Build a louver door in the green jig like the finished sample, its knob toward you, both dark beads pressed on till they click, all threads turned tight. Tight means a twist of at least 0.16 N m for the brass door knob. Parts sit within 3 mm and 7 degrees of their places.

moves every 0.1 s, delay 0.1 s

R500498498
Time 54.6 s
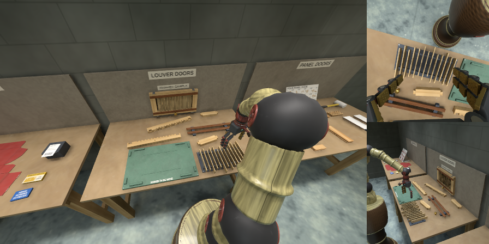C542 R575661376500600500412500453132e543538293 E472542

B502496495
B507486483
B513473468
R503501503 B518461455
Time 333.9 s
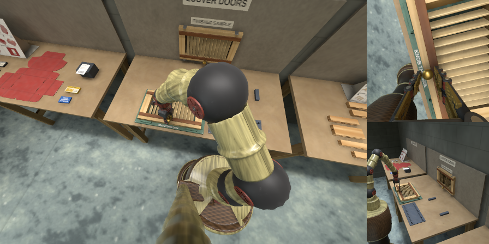C566 R471696341500600500528500596037e514548286 E511566

R501498498500447500500
R500498499500447500500
R500498499500447500500
R501499499500447500500
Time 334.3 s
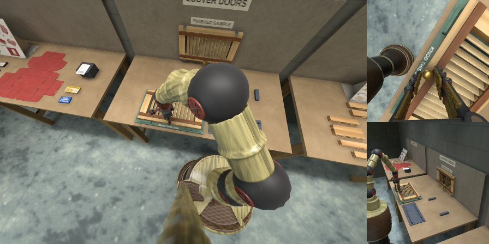C566 R471696341500600501451500587037e514548285 E511566

R501499499500447500500
R501498499500447500500
R501498499500447500500
R501498499500447500500
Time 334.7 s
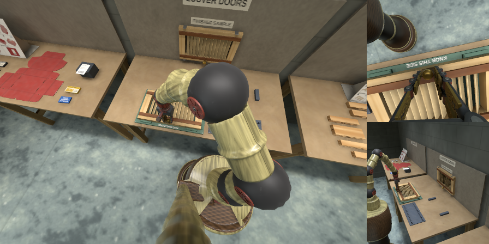C566 R471696341500600500403500525037e514548286 E511566

R501498499501447500500
R501498499501447500500
R501498498500447499500
R501498499500447499500
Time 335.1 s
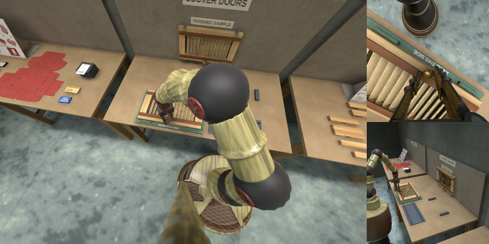C566 R471696341500600500415500447037e514548285 E511566

R501499499500447500500
R501499499500447500500
R501498498500447500500
R500498499500447500500
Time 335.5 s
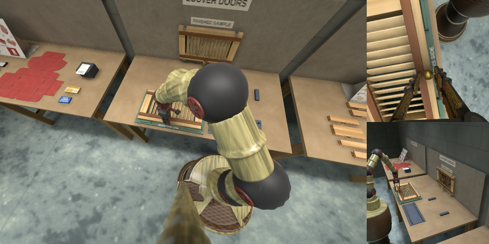C566 R471696341500600500479500402037e514548286 E511566

R500498499501447500500
R501498499501447500500
R501498498500448500500
R501498499500448500500
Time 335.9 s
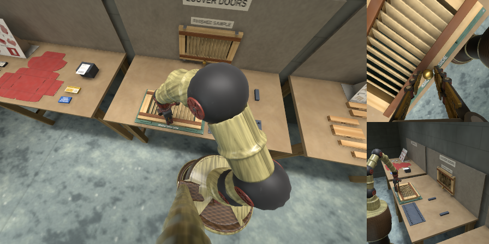C566 R471696341500600500556500417037e514548285 E511566

R501498499500447500500
R501498499500447500500
R501499499500451500500
R501499499500469500500
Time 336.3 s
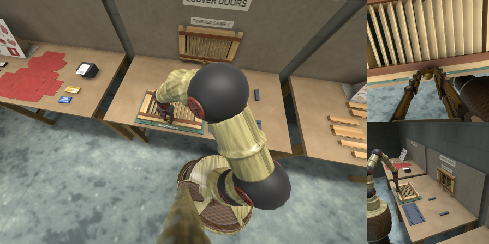C566 R471696341500600500598500481037e514548286 E511566

hold
hold
R501498498501500500463
hold
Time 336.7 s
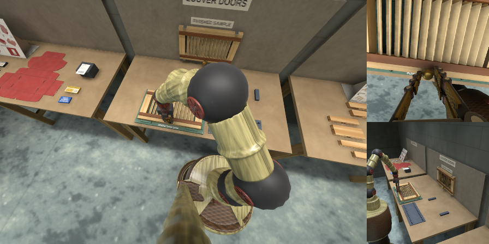C566 R471696341500600500600500499037e514548286 E511566

hold
R500498499
hold
hold
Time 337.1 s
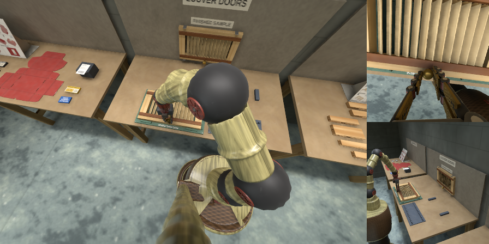C566 R471696341501600501600499499029e513548285 E511566

hold
hold
hold
hold
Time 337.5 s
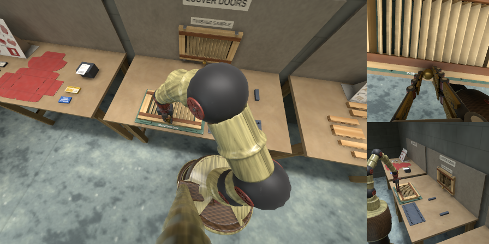C566 R471696341501600501600499499028e513548285 E511566

R501499499
R501500499500504501500
R501501499500522501500
R501501499500542500500
R501501499500552501500
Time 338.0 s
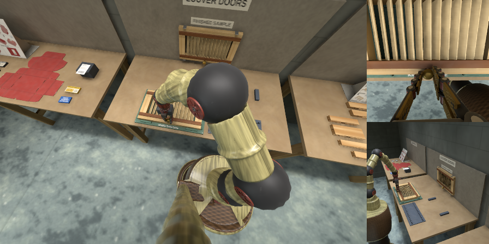C566 R471696341500600501597500477028e513548286 E511566

R501501499500553501500
R501500499500553501500
R501500499500554501500
R501500499500554501500
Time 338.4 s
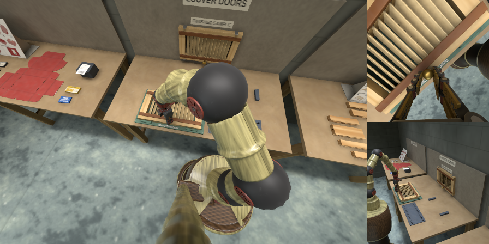C566 R471696341501600500552500414028e513548286 E511566

R501500499500554501500
R501500499500554501500
R501500499500554500500
R501500499500554500500
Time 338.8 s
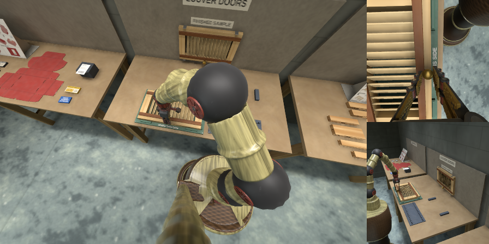C566 R471696341500600500474500403028e513548286 E511566

R501500498500554501500
R501500498501554501500
R501500498500553500500
R500500499500553500500
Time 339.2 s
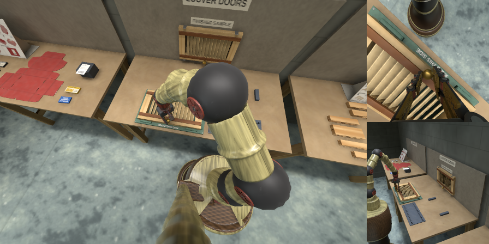C566 R471696341500600500413500452028e513548286 E511566

R500500498500554500500
R500500498500554501500
R501500498500554501500
R501500499500554500500
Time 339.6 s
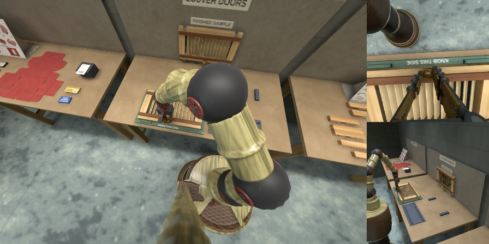C566 R471696341500600500404500529028e513548286 E511566

R501500499500554500500
R500500499500554501500
R500500499500554501500
R501500499501555500500
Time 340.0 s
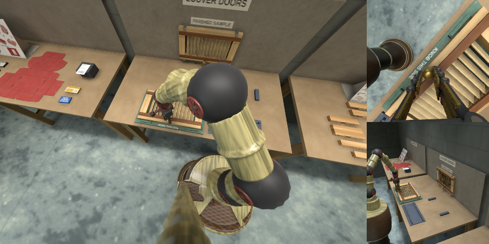C566 R471696341500600500453500588029e513548286 E511566

R501500499500554500500
R501499499501544501500
R501499499500534500500
R501499499500529500500
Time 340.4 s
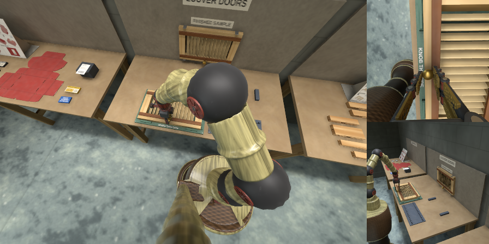C566 R471696341500600500520500598029e513548286 E511566

R501499499500526500500
R501499499500516500500
R501499499500507500500
hold
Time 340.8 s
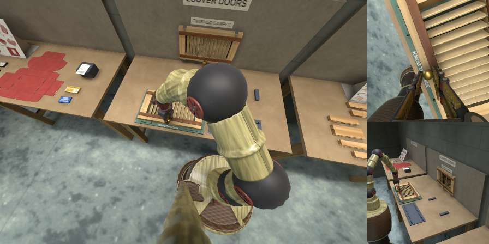C566 R471697341500600500547500588029e513548286 E511566

hold
R501499499500501500511
Re496498505
hold
hold
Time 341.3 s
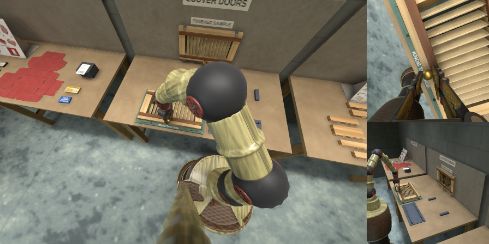C566 R471697341500600500548500588028e513548286 E511566

hold
hold
hold
hold
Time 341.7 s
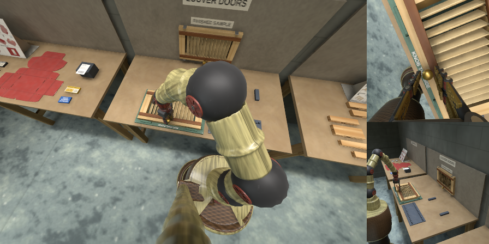C566 R471697341500600500548500588040e513548286 E511566

R501497499
R501495499
R501490499
R501481498
R501471498
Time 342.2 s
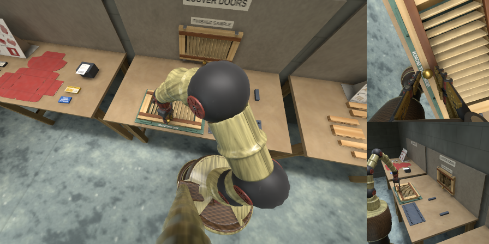C566 R471694341500600500548500587040e514547285 E511566

R501460499
R501454499500500500520
R500457499
R500464499500500500500
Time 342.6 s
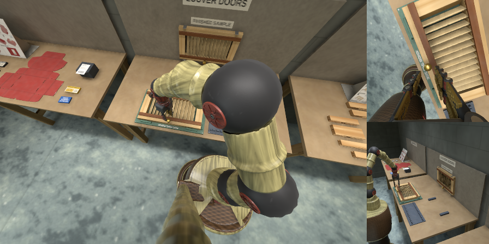C566 R471677341500600500549500587040e519541278 E511566

R500477499
R500487499
R501495499
hold
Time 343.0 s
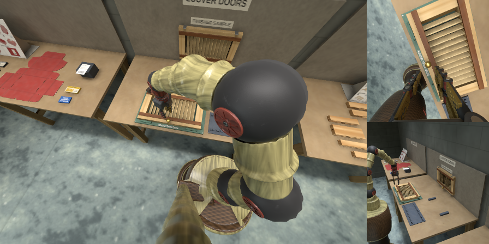C566 R471669341500600500549500587042e522537274 E511566

hold
hold
hold
hold
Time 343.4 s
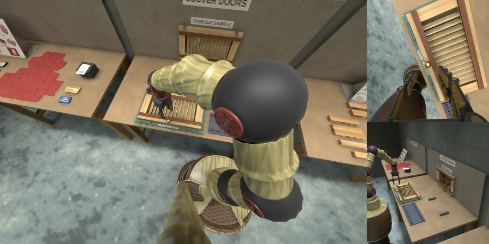C566 R471669341500600500548500587060e523537274 E511566

hold
hold
hold
hold
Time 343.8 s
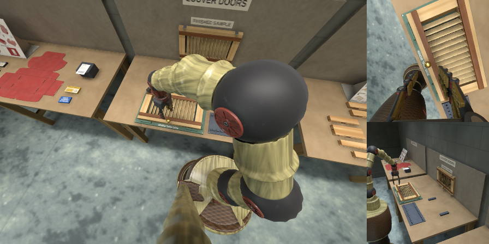C566 R471669341500600500548500587060e523537274 E511566

hold
hold
hold
hold
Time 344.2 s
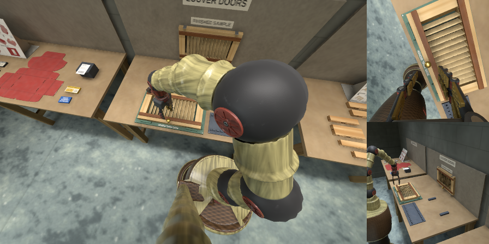C566 R471669341500600500548500587060e523537274 E511566

done
